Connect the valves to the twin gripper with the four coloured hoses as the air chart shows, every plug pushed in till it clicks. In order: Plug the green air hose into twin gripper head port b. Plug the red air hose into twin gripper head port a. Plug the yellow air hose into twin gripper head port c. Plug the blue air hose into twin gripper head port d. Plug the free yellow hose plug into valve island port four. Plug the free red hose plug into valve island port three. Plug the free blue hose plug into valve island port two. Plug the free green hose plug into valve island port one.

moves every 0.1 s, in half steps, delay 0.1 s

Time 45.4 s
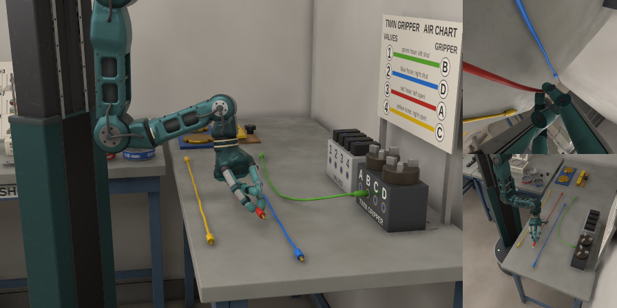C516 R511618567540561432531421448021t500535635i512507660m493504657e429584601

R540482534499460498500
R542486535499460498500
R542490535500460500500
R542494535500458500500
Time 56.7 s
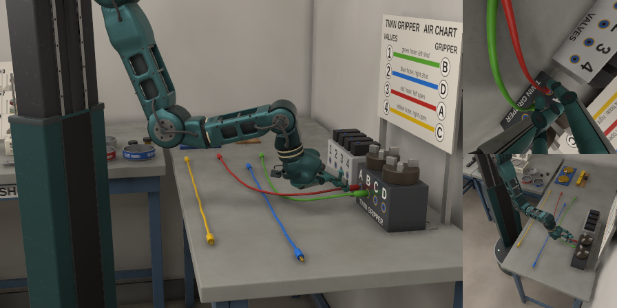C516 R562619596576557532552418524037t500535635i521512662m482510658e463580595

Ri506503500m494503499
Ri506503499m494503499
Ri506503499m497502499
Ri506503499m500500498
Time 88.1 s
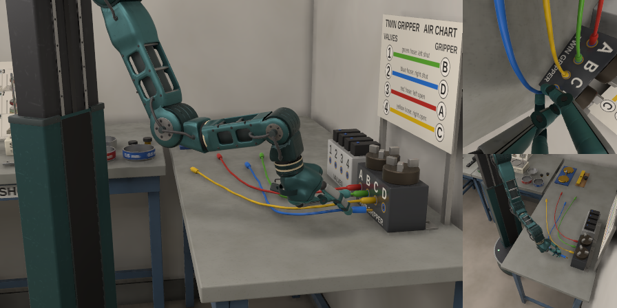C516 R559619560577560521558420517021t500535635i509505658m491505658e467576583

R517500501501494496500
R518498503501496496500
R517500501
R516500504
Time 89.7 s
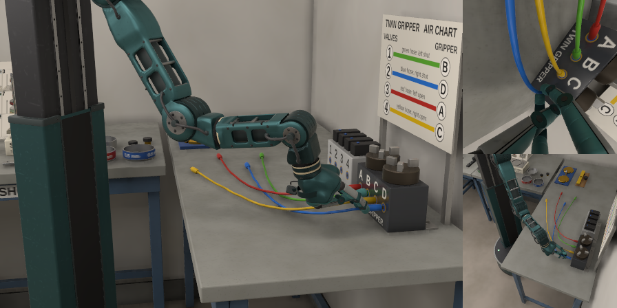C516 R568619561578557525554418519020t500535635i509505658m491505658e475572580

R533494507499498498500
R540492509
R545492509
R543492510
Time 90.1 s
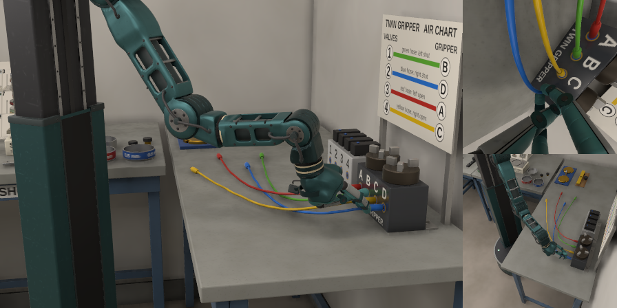C516 R570619561577558526555419519020t500535635i509505658m492505658e477571580

R541490511i492496497m508495496
hold
R536490510
R528492510
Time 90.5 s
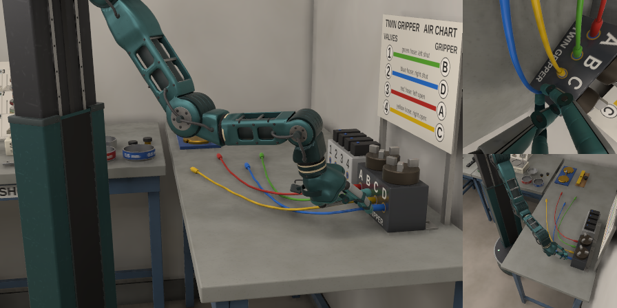C516 R570619561577559526556419519020t500535635i509505658m492505658e478570579

R514494506
R499498504
R489500504
R479500500
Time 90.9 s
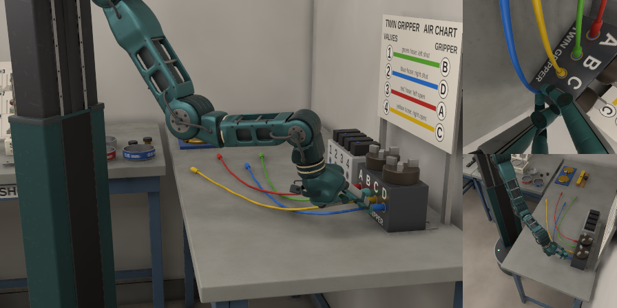C516 R570619561578558525555418519020t500535635i509505658m491505658e476571580

R483500499
hold
R489500497
hold
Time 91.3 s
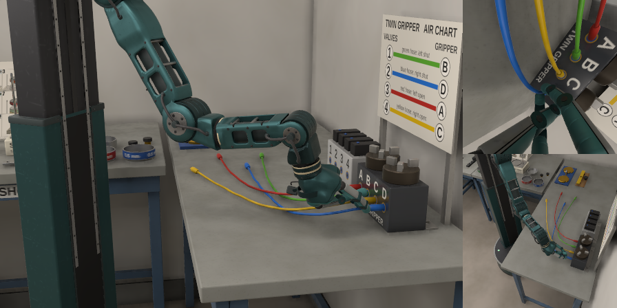C516 R568619561578557526553418519022t500535635i510506659m491505658e474573581

Ri506503500m494503500
hold
R491500499i506503500m494503500
R498500501i506503500m494503500
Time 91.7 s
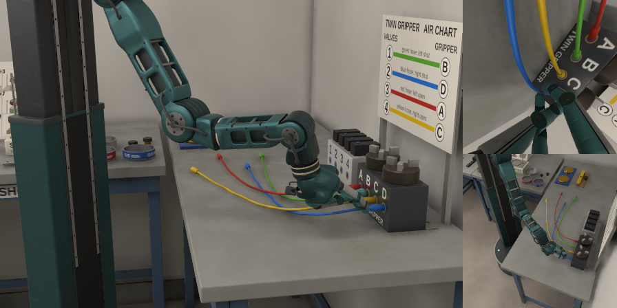C516 R567619561578557526554418519026t500535635i513507659m488507658e473573581

Ri506503500m494503500
Ri506503500m494503500
R501500504i506503499m494503499
Ri506503499m494503499
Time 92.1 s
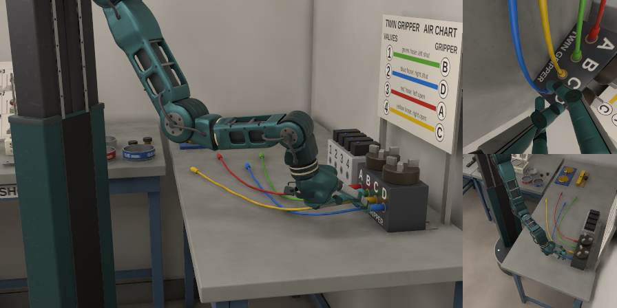C516 R567619561578557526554418519036t500535635i520511659m481511658e473573581

hold
Ri501501498m499500498
Ri499499498m502499498
Ri497499498m503498498
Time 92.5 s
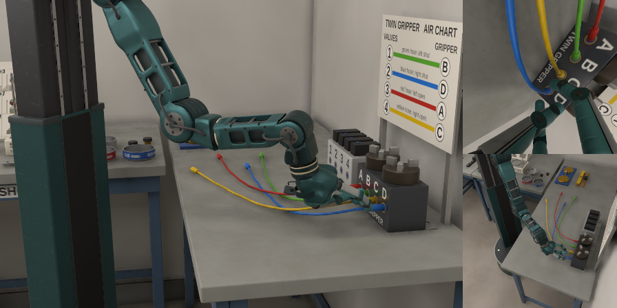C516 R567619561578557526554418519043t500535635i524514657m477513656e473573581

Ri496498497m503498497
R499498498i494497503m505497503
R497496497i494496506m505497507
R496490499500498500500i495497506
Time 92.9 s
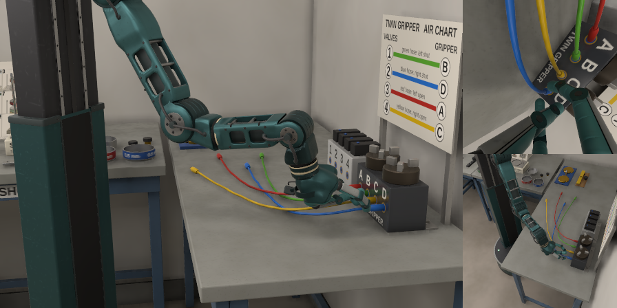C516 R567619561578557526554418519037t500535635i520512657m481511657e473573581

R490482507500494500500
R480474517500492500500i495497500m505497500
R469476535500490500500i498499500m501499500
R459478550500488500500
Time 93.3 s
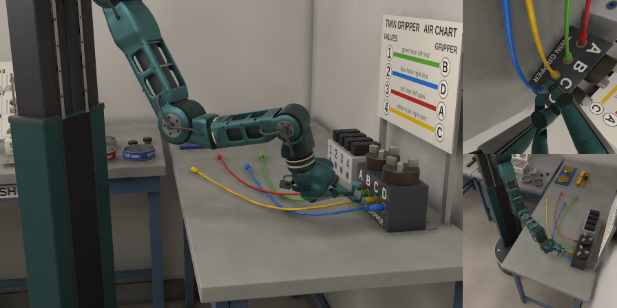C516 R564615563577557529553418521030t500535635i515509661m485509661e472574581

R454484560500486500500
R451488565500486500500
R450494568500486500500
R449496566502484499500
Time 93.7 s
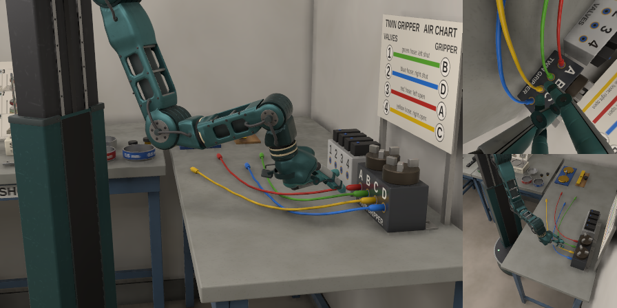C516 R554612576574557535551418527031t500535635i515509661m484509661e464579587

R448498564502482501500
R450498563501482502500
R448498564500480500500
R448500564500480500500
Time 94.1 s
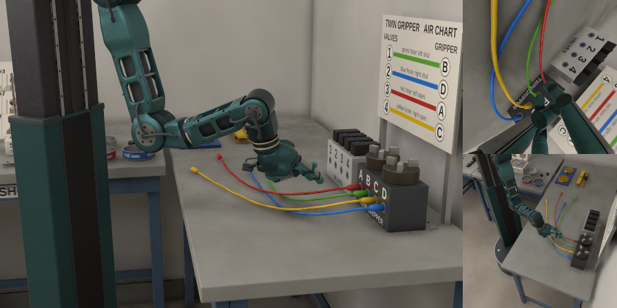C516 R543611590569558544548418532031t500535635i515509661m484509661e455582593

R448500562500478500500
R448500562500478500500
R447502560502476499500
R445502561502474501500
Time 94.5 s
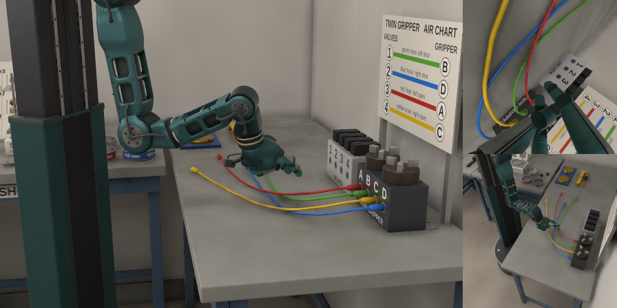C516 R532611603561558554542419540031t500535635i515509661m484509661e446584597

R445502561501474502500
R447502560500474500500
R447502560500472500500
R447504558500472500500
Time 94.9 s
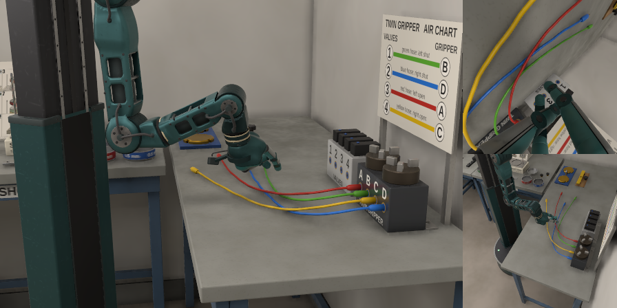C516 R521612616550558564535419547031t500535635i515509661m484509661e438584600

R447504558501470502500
R447504558501470502500
R445504559500468500500
R444504557500468500500
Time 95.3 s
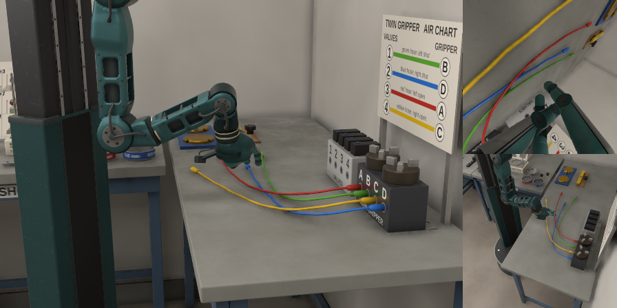C516 R509613629535559573525419553031t500535635i515509661m484509661e431584601

R444504557500466500500
R446504556501466502500
R446506556500464500500
R447506558500462500500
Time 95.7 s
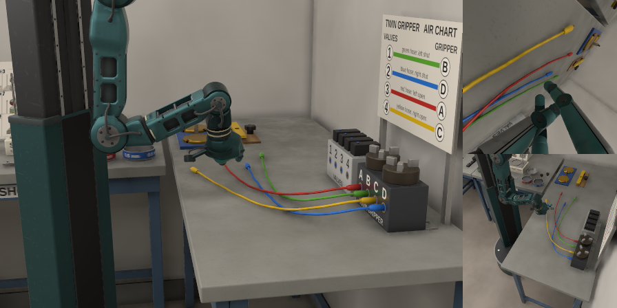C516 R497613641516559579512419558031t500535635i515509661m484509661e427584600

R445508559498462501500
R444508557498462501500
R447510554500460500500
R455510551501460502500
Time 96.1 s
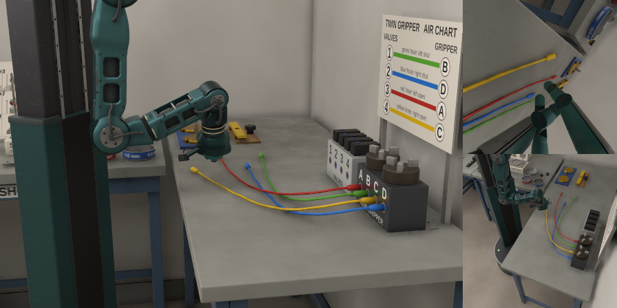C516 R485615653494560580495420560031t500535635i515509661m484509661e427584598

R465508544501460502500
R475508535500464500500
R484506522500474500500
R491504513500484500500
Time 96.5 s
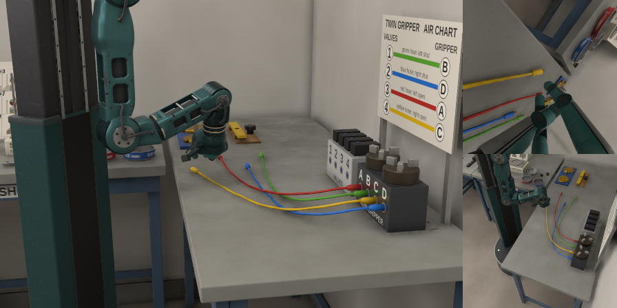C516 R478617662473560575480420557031t500535635i515509661m484509661e432584599

hold
hold
R499500498500500500500
hold
hold
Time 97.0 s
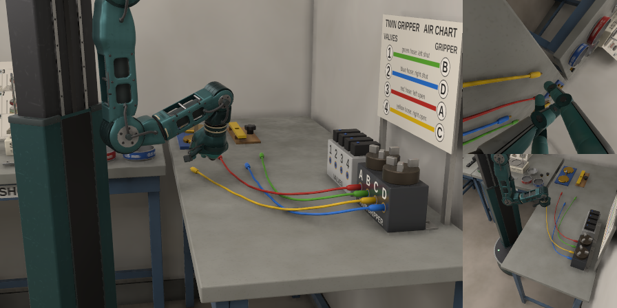C516 R477617663469560574477420556031t500535635i515509661m484509661e434584600

R501508502
R499518502
R498526501
R500530500
R500532500
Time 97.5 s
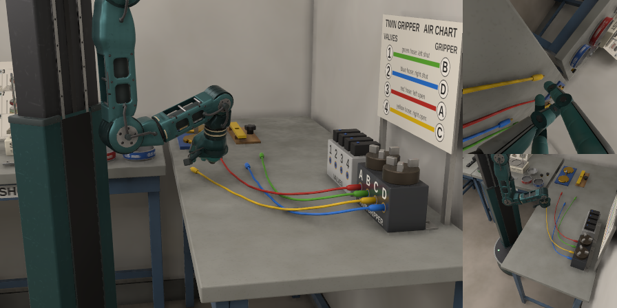C516 R477621663469560574477420555031t500535635i515509661m484509661e433584599

R500532500
R500528500
R500524500
R500518500
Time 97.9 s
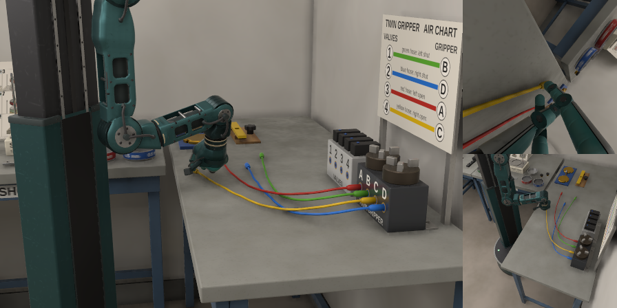C516 R477627663469560574477420555031t500535635i515509661m484509661e432584599

R500512500
R500506500
hold
hold
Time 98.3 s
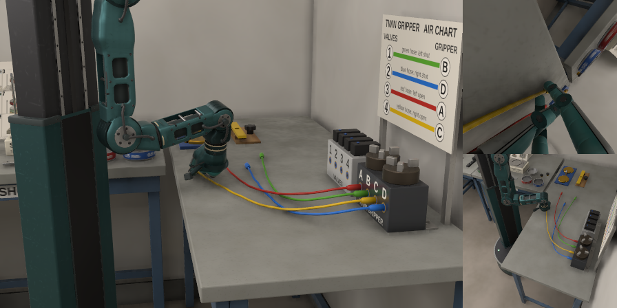C516 R477630663469560574477420555031t500535635i515509661m484509661e432584599

hold
Ri506503500m494503500
Ri501500499m502499499
Ri491495497m511494496
Ri486492495m514492495
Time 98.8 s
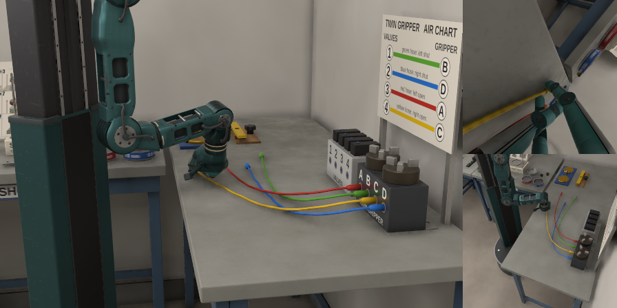C516 R477630663469560574477420556032t500535635i517510661m484509661e432584599

Ri486492494m513492494
Ri489493495m513492493
Ri487492493m513492493
hold
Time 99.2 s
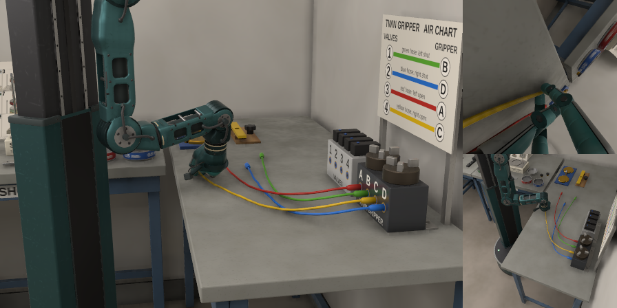C516 R477630663469560574477420555021t500535635i510506659m491505658e432584599

hold
Ri487492493
R499500498498502501500
R498494499498508501500
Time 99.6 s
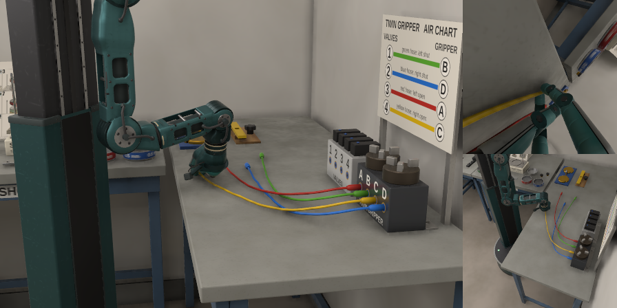C516 R477630663470560574477420555021t500535635i510505659m491505658e432584599

R499484496500518500500i488493494
R502472493500528500500i489494495
R512464484500536500500
R525458473500540500500
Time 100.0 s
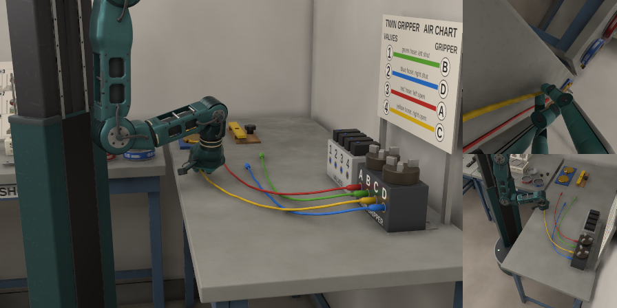C516 R477626662481561577486420559021t500535635i510506659m491505658e429584597

R543456464500540500500
R554462458500540500500
R562470456500540500500
R563476454500538500500
